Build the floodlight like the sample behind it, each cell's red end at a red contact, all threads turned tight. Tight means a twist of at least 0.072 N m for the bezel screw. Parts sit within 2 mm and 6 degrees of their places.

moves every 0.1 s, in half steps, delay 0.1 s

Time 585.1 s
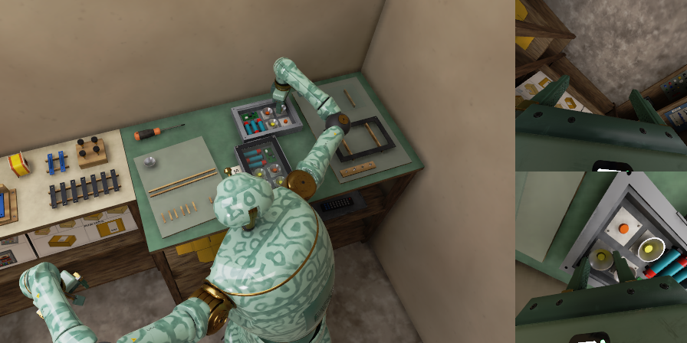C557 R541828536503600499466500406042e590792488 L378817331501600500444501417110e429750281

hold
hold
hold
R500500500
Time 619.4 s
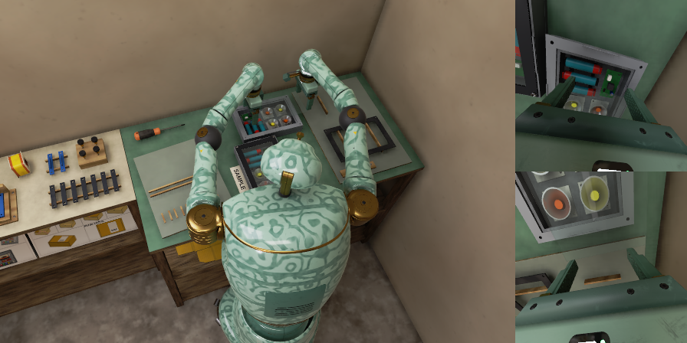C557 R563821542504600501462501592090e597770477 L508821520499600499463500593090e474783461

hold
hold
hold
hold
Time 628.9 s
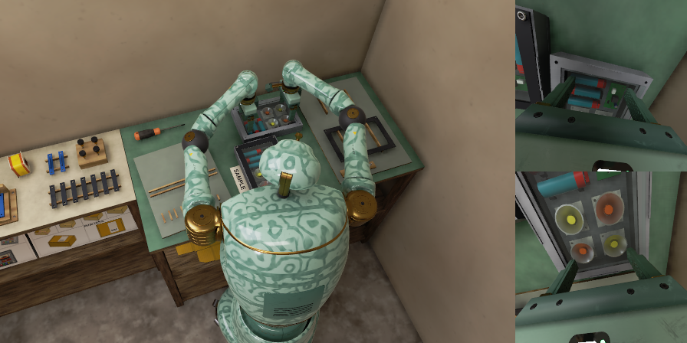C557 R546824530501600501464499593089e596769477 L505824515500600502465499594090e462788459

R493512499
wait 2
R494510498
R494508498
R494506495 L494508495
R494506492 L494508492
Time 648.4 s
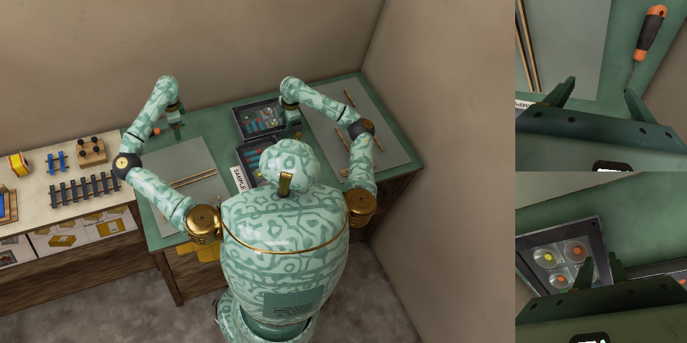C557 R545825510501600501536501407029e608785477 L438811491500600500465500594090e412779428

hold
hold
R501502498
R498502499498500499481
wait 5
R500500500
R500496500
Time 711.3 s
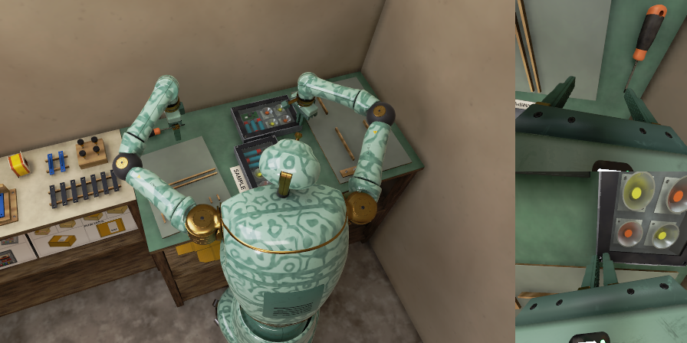C557 R560824515501600500439501579009e615756469 L438811491500600500465500594090e412779429

R498496499502448501507
R498496499502400501500
R501498498500378500500
R501500498500376500500
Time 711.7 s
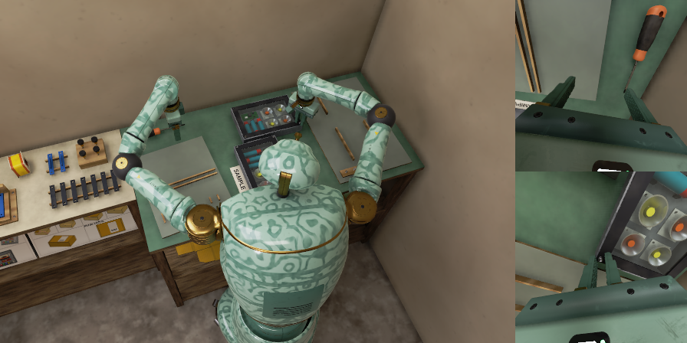C557 R560824515501600501411500545016e617759470 L438811491500600500465500594090e412779428

R501500498500378500500
R501500498500378500500
R501500498501378498500
R501500498503378500500
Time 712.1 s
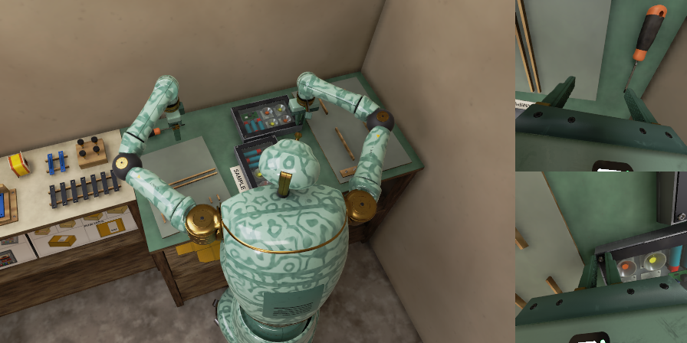C557 R560824515501600500409501459016e619767472 L438811491500600500465500594090e412779429

R500498500502378501500
R501498498500378500500
R501500498501378498500
R500500497501378498500
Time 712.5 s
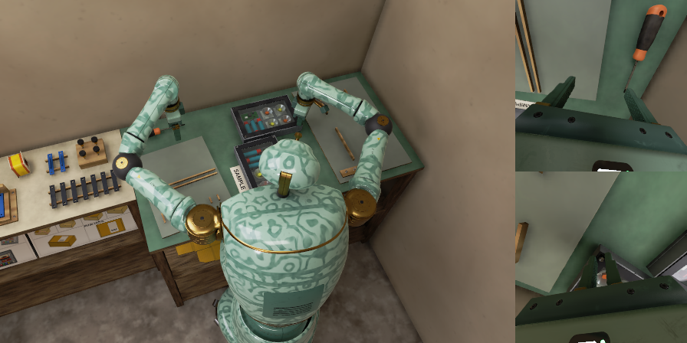C557 R560824515500600500474500403016e620775473 L438811491500600500465500594090e412779429

R498498499500378500500
R500498500500378500500
R501500498500378500500
R501500498501378498500
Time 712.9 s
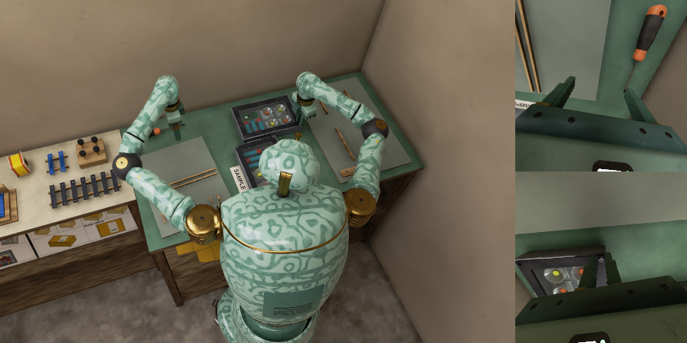C557 R560824515500600500559500419016e619782474 L438811491500600500465500594090e412779429

R500500497502378501500
R500500497502378501500
R501498498500378500500
R500498500501378498500e492516501
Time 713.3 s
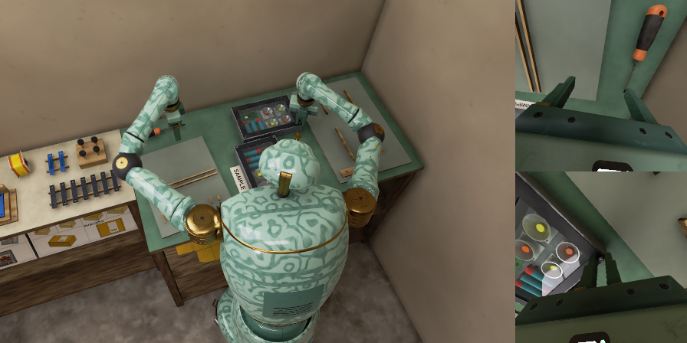C557 R560824514500600500600500494016e618789475 L438811491500600500465500594090e412779429

R498498499500378500500e496504499
R500500497500378500500e498504499
R501498498502378501500e500502500
R500498500502378501500e503500500
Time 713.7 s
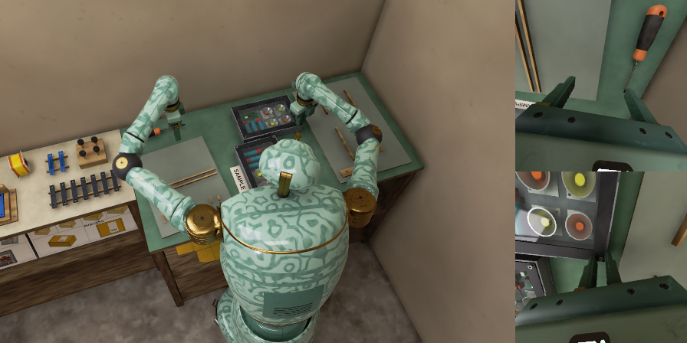C557 R560824514501600500568500574016e616791475 L438811491500600500465500594090e412779428

R501498498500378500500
R500498497500394500492
R500500500500476500500
R500498500500564500500
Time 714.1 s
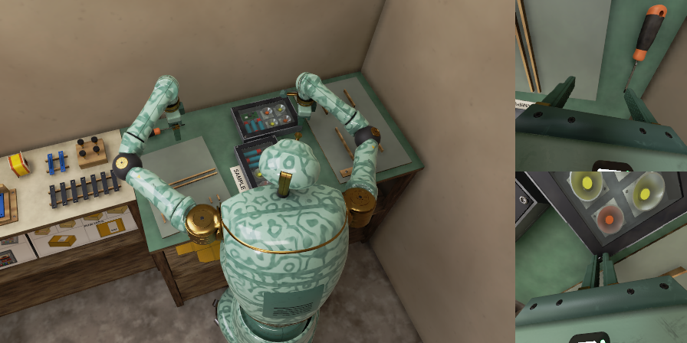C557 R560824515500600500497500600008e616794475 L438811491500600500465500594090e412779428

R500498500500614500500
R500498500500624500500
R500498500500624500500
R500498500500624500500
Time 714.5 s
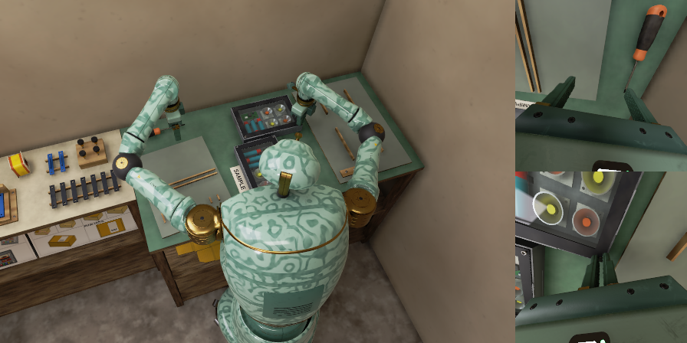C557 R560824514500600500568500573008e618788475 L438811491500600500465500594090e412779428

R500498500500624500500
R500498500500622500500
R500498500498622499500
R500496500498622499500
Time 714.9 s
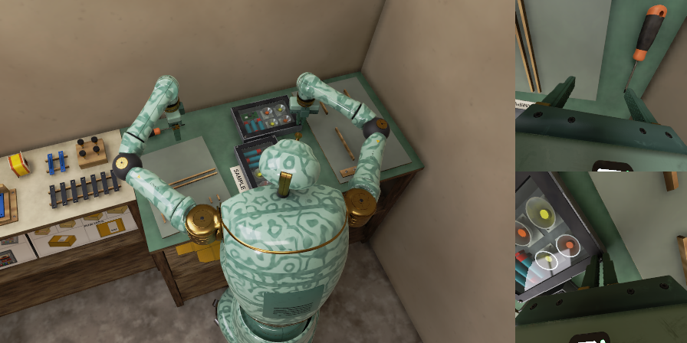C557 R560824514500600500600500493008e620780474 L438811491500600500465500594090e412779428

R500496500500624500500
R500496500501624498500
R500496500500622500500
R500496500500622500500
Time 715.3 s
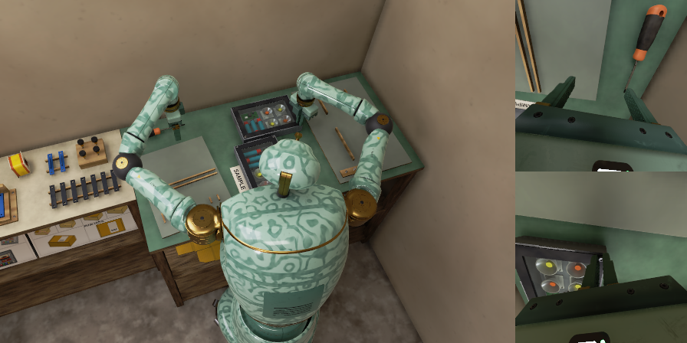C557 R560824514500600501557500418008e620773473 L438811491500600500465500594090e412779429

R500496500500622500500
R500496500498622499500
R500496500500622500500
R500496500500622500500
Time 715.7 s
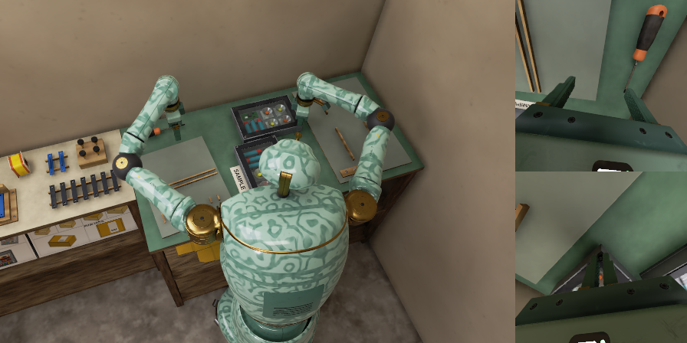C557 R560824514501600500473500404008e619766472 L438811491500600500465500594090e412779428

R500496500499622502500e487458491
R498496499499622502500
R498496499500622500500
R498496499500622500500e491478495
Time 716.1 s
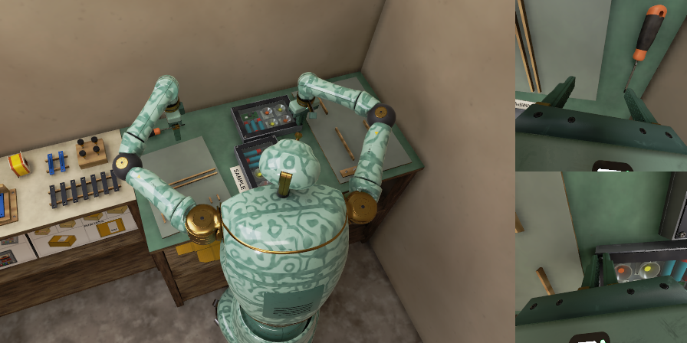C557 R560824515500600500408500460008e617758470 L438810491500600500465500594090e412779428

R498496499500622500500e497492497
R498496499499622502500e500500500
R498496499499622502500e499500502
R498496499500614500500e501498498
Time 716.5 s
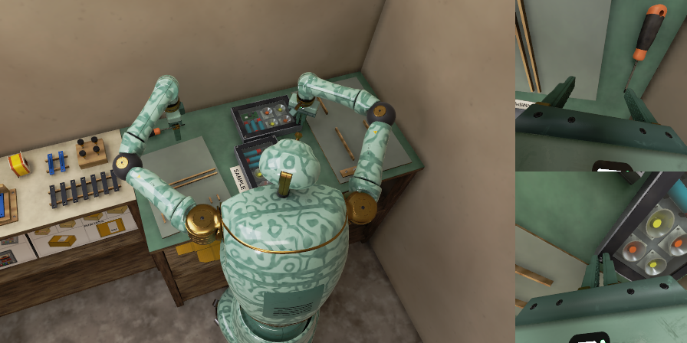C557 R560824515501600500411500546008e616756469 L438811491500600500465500594090e412779429

R498496499500572500500
R498496499500528500500
hold
hold
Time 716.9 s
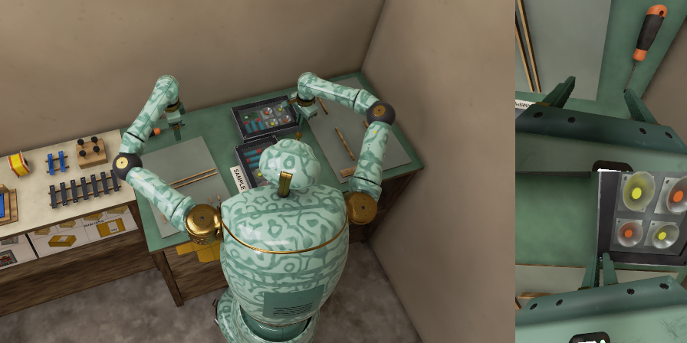C557 R560824514501600500439501579008e615755469 L438811491500600500465500594090e412779428

R498496499502450501507
R498496499502400501500
R501498498500376500500
R501500498500376500500
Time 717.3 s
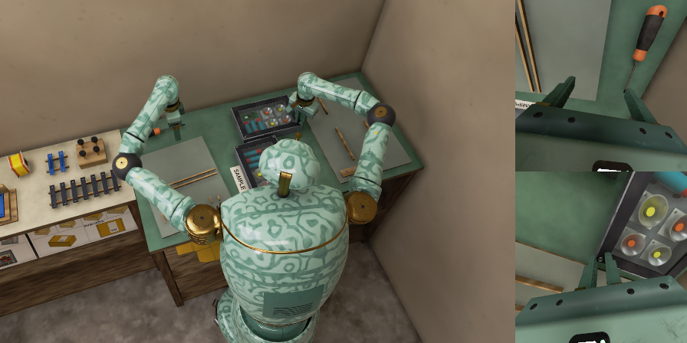C557 R560824514501600501411500545015e617758470 L438811491500600500465500594090e412779428

R501500498500378500500
R501500498500378500500
R501498498501378498500
R501498498503378500500
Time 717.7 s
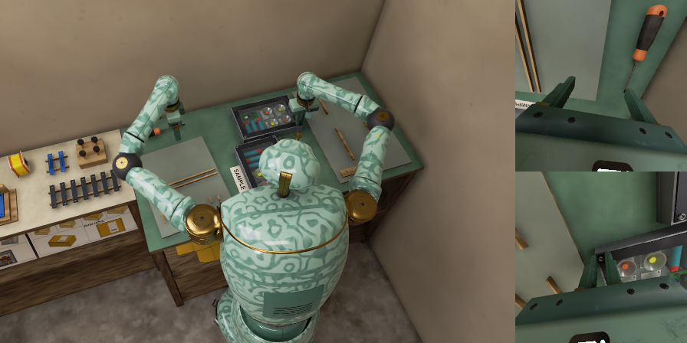C557 R560824515500600500409500459015e619766472 L438811491500600500465500594090e412779428

R501500498502378501500
R501500498500378500500
R500500500501378498500
R498498499501378498500
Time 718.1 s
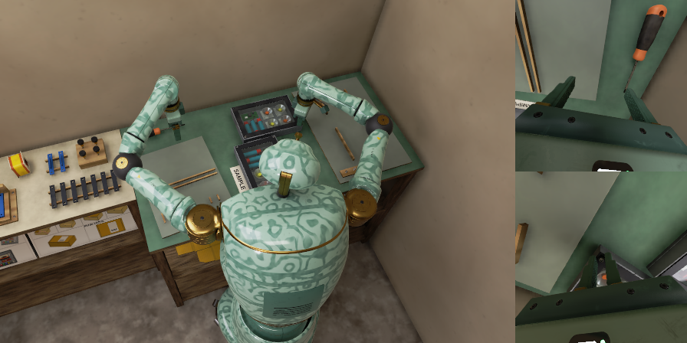C557 R560824515500600500474500403015e620774473 L438811491500600500465500594090e412779428

R500498497500378500500
R501498498500376500500
R501500498500378500500
R500500497503378500500
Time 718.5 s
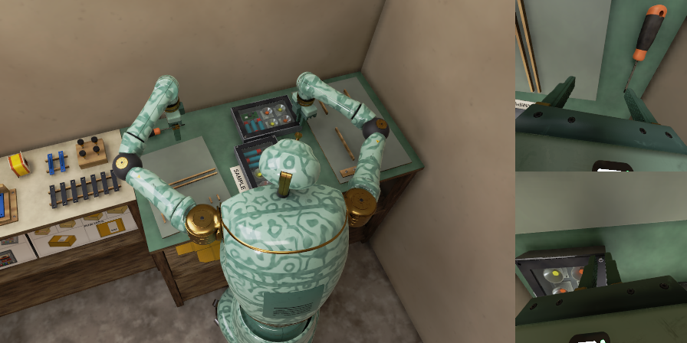C557 R560824515500600500559500419015e619781474 L438811491500600500465500594090e412779428

R498500499502378501500
R500498500500378500500
R501498498500378500500
R501498498503378500500
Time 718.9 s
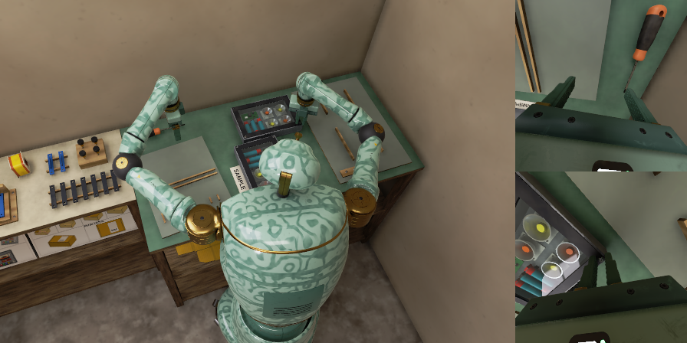C557 R560824515500600500600500494015e618788475 L438811491500600500465500594090e412779428

R501500498502378501500e497510500
R498500499500378500500e500498500
R501498498500378500500e500496500
R500498497500378500500
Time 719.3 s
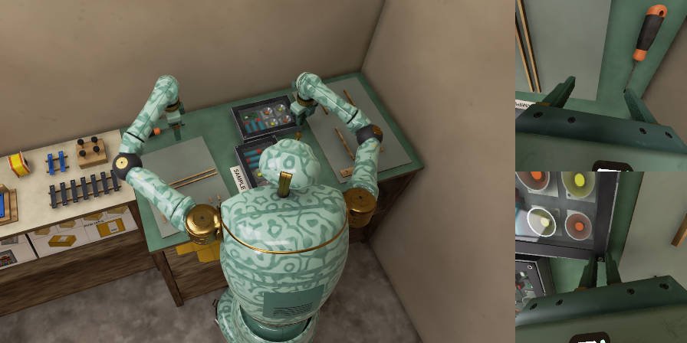C557 R560824514500600500568500573015e617791475 L438811491500600500465500594090e412779428

R501498498500378500500
R500500500502394501492
R500500500502476501500
R500500497500566500500
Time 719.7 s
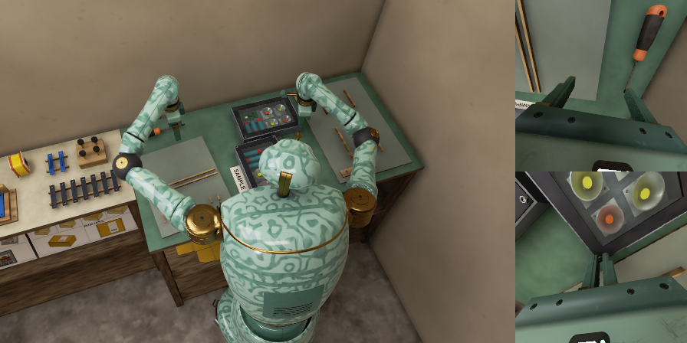C557 R560824515500600500497500600008e615795475 L438811491500600500465500594090e412779428

R500500497498614499500
R498498499498624499500
R500498500500624500500
R500498500500624500500
